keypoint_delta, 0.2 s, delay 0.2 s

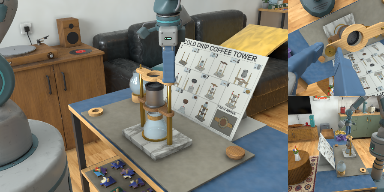R 62 283 824, 1 100 9, 10 -9 99, 35. Base. Camera 542, -2 39 92, 100 4 0

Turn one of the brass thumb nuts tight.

R497500498527501512432501472 B500500500
